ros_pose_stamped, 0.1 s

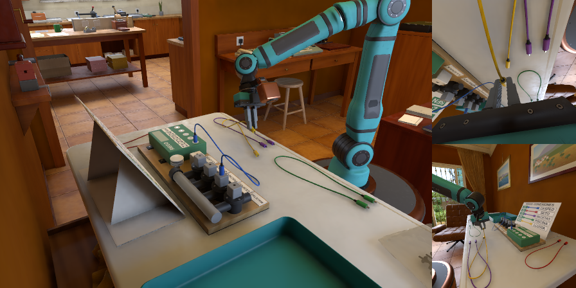R 574 41 103, 6 51 -86, -97 -16 -17, 12. Camera 980 999 558, -24 -86 -46, -96 27 -1
pose: {position: {x: 0.5736, y: 0.0408, z: 0.1033}, orientation: {x: -0.749, y: 0.606, z: 0.144, w: 0.226}}
gripper: {position: 0.0122}

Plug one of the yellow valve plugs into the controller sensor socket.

pose: {position: {x: 0.5760, y: 0.0169, z: 0.1331}, orientation: {x: -0.807, y: 0.557, z: 0.064, w: 0.186}}
gripper: {position: 0.0000}
